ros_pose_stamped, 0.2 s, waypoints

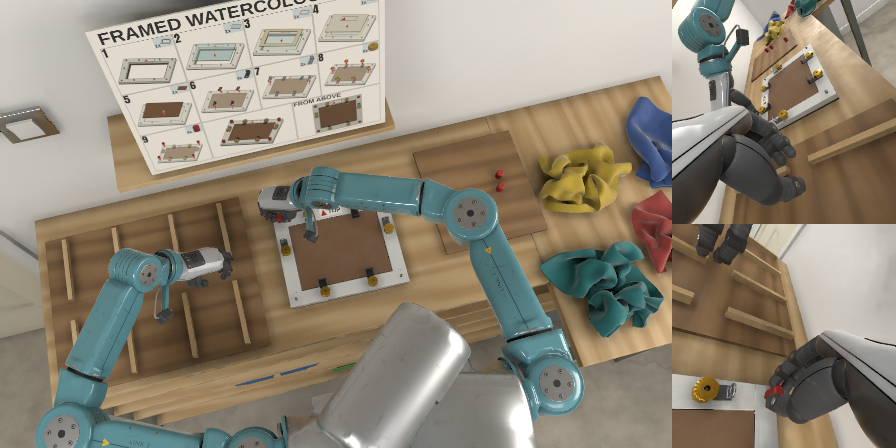R 592 114 866, 0 0 -100, 56 83 0, 7, tips 16 35 124, 24 57 126, 7 58 125. L 478 275 909, 0 0 -100, -31 95 0, 25, tips 15 -27 124, 24 -66 125, 6 -67 126. Base. Camera 65 119 2159, 35 -9 -93, -25 -97 0
right_pose: {position: {x: 0.5920, y: 0.1139, z: 0.8659}, orientation: {x: -0.291, y: -0.957, z: -0.001, w: 0.002}}
right_gripper: {position: 0.0073}
right_thumb: {thumb_x: 0.0156, thumb_y: 0.0352, thumb_z: 0.1241}
right_index: {index_x: 0.0238, index_y: 0.0573, index_z: 0.1257}
right_middle: {middle_x: 0.0068, middle_y: 0.0576, middle_z: 0.1252}
left_pose: {position: {x: 0.4781, y: 0.2751, z: 0.9087}, orientation: {x: 0.157, y: -0.988, z: -0.001, w: 0.001}}
left_gripper: {position: 0.0248}
left_thumb: {thumb_x: 0.0154, thumb_y: -0.0269, thumb_z: 0.1244}
left_index: {index_x: 0.0237, index_y: -0.0663, index_z: 0.1255}
left_middle: {middle_x: 0.0061, middle_y: -0.0672, middle_z: 0.1255}
base: {forward: 0.0000, left: 0.0000, turn_left: 0.000}

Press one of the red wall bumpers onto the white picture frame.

right_pose: {position: {x: 0.5919, y: 0.1137, z: 0.8594}, orientation: {x: -0.291, y: -0.957, z: 0.000, w: 0.003}}
right_gripper: {position: 0.0000}
right_thumb: {thumb_x: 0.0168, thumb_y: 0.0498, thumb_z: 0.1189}
right_index: {index_x: 0.0220, index_y: 0.0494, index_z: 0.1228}
right_middle: {middle_x: 0.0061, middle_y: 0.0501, middle_z: 0.1217}
left_pose: {position: {x: 0.4782, y: 0.2752, z: 0.9086}, orientation: {x: 0.157, y: -0.988, z: -0.001, w: 0.001}}
left_thumb: {thumb_x: 0.0156, thumb_y: -0.0269, thumb_z: 0.1244}
left_middle: {middle_x: 0.0061, middle_y: -0.0673, middle_z: 0.1255}
